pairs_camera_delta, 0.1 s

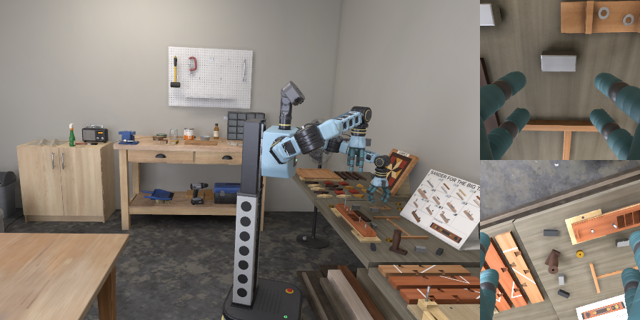R 492 27 1427, -4 98 21, 23 -20 95, 112, tips 19 -66 131, 19 66 131, -19 66 131, -19 -66 131. L 773 223 1868, -3 98 21, 100 1 10, 56, tips 18 36 131, 19 -36 131, -19 -36 131, -19 36 131. Base. Camera 660, 4 -98 -21

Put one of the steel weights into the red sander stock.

R: position x=+0 y=+0 z=+0 | L: position x=-3 y=+33 z=+5 rotation rx=+0.1 ry=+0.9 rz=+0.5 thumb thumb_x=+0 thumb_y=+0 thumb_z=+0 index index_x=+0 index_y=+0 index_z=+0 middle middle_x=+0 middle_y=+0 middle_z=+0 ring ring_x=+0 ring_y=+0 ring_z=+0 | base forward=+0 left=+0 turn_left=+0.0
